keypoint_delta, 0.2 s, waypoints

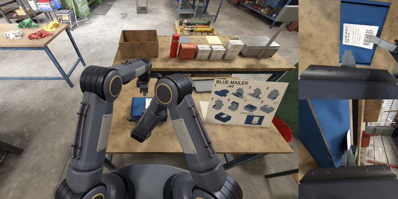R 12 628 449, 27 33 90, 0 -94 34, 0. L -30 582 531, 0 100 3, -1 3 -100, 0. Base. Head 0 50. Camera 737, 0 77 64, 100 0 0

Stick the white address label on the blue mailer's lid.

R499510496500495502500504499 L548530502500500500500500500 B500500500 E499499
